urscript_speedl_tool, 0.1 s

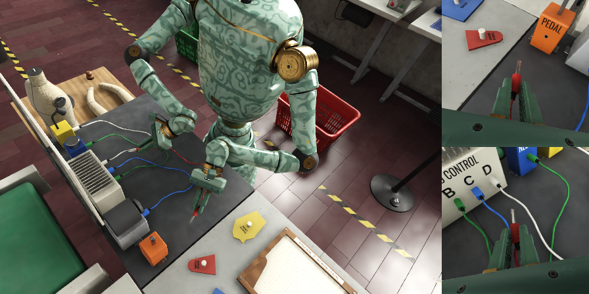R -220 858 641, -77 61 -19, -25 -2 97, 13. L 3 857 405, -30 62 -72, -92 3 40, 13. Base. Camera 922, 7 79 61, 100 -9 0

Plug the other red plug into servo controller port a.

speedl(in_tool([0.039, -0.247, 0.048, 0.63, -0.02, -0.49]), a=5) # right
rq_move(255) # right
speedl(in_tool([0.095, 0.031, 0.135, -0.55, 0.01, 0.43]), a=5) # left
rq_move(255) # left
set_base([0.000, 0.000, 0.00])
